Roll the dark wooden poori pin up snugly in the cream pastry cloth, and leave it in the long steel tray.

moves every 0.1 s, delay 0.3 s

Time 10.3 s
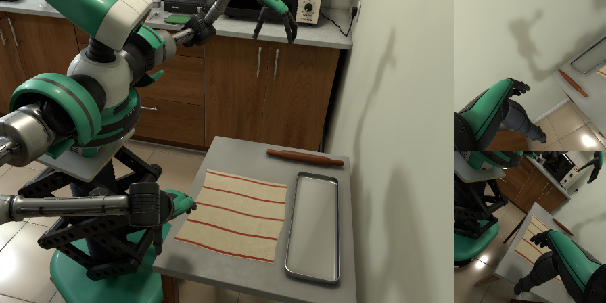C536 R474653388501600506524494597096t515491624i521602625m504604625r488604622l472603603e389602356 L542594540499600500404499529096t515509624i521398625m504397625r488396622l472397603e480606591

R500513500t500512500i500489500m500488500r500488500l500491503 L512526478500518500500t500492500i500505500m500507500r500506500l500508503
R500506500t500513500i500489500m500488500r500488500l500490502 L513526478499519500500t500488500i500505500r500506500l500508502
Rt500505500i500498500m500499500r500495500l500492500 L512527478499519500500t500498500i500502500m500502500r500502500l500501500
Rt501518498i500492499m500496499r500496500l500495499 L512527478500518499500t500494500i500503500r500504500l500501499
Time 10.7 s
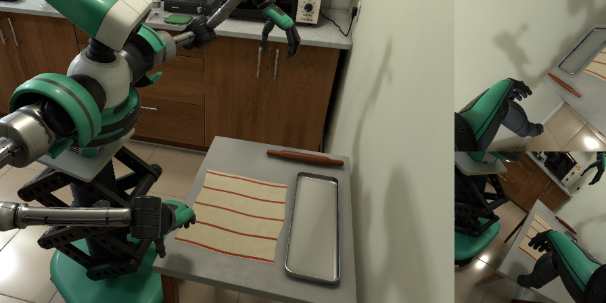C536 R474661388501600506523494597066t515506624i521587626m504587625r488587622l473593608e389603356 L546603532499600501413499549066t515494624i521413626m504412625r488412622l473407608e481609591

Rt500501500i500496500m500496500r500497500l499503498 L512526478500518499500t501480497i500511499m500508499l499499499
R500500500t500507499i500494499m500496499l499500499 L513526477499518500500t500498500i500501500m500501500l499498499
Rt501519495i500487498m500491499l500498500 L513527477500518500500t500506500i500499500m500501500l499498499
Rt500497500i500501500m500499500 L512527478500519500500l499497498
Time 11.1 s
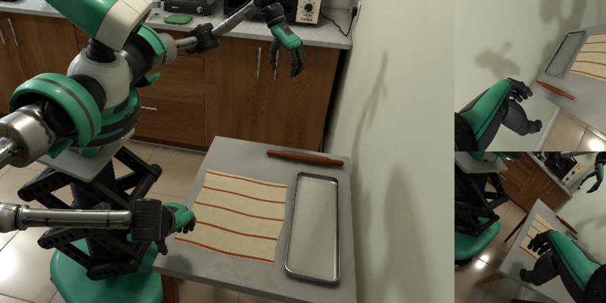C536 R474662388501600506523494597043t516521624i521578625m504580625r488579622l473580610e389604356 L551615522500600501429499571056t515487624i521416626m504415625r488416622l474417611e485613588

Rl500498500 L512526478500519500500e513509484
Rm500503501 L512526478500518499500l499496498
L512526478500518499500
L512527478500518500500
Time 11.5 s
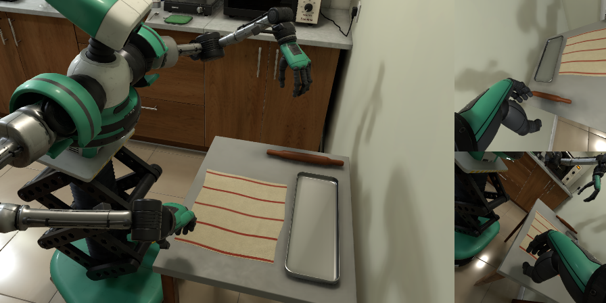C536 R474662388501600506523494597030t516527623i521571625m504574625r488577622l473579609e389604356 L556626513499600500452499587055t515488624i521418625m504417625r488417622l473419611e490619581

L512527478500519500500
L512527478500519500500
L513526478500518499500
L513528480500518499500
